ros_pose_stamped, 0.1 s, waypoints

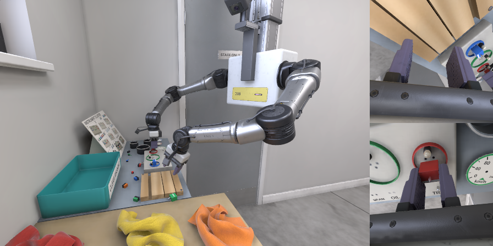R 468 -391 921, 2 -1 -100, -40 -92 0, 23. L 542 -62 932, 14 -39 -91, 29 -86 41, 50. Base. Camera 900 532 1292, -58 -79 -22, -81 59 -1
right_pose: {position: {x: 0.4677, y: -0.3908, z: 0.9212}, orientation: {x: 0.979, y: -0.203, z: 0.009, w: 0.003}}
right_gripper: {position: 0.0227}
left_pose: {position: {x: 0.5419, y: -0.0623, z: 0.9323}, orientation: {x: 0.964, y: 0.161, z: 0.040, w: 0.208}}
left_gripper: {position: 0.0497}
base: {forward: 0.0000, left: 0.0000, turn_left: 0.000}

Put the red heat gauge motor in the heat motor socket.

right_pose: {position: {x: 0.4681, y: -0.3906, z: 0.9221}, orientation: {x: 0.979, y: -0.204, z: 0.008, w: 0.002}}
right_gripper: {position: 0.0000}
left_pose: {position: {x: 0.5704, y: -0.0115, z: 0.9242}, orientation: {x: 0.894, y: 0.437, z: -0.009, w: 0.100}}
base: {forward: -0.0001, left: -0.0001, turn_left: 0.000}
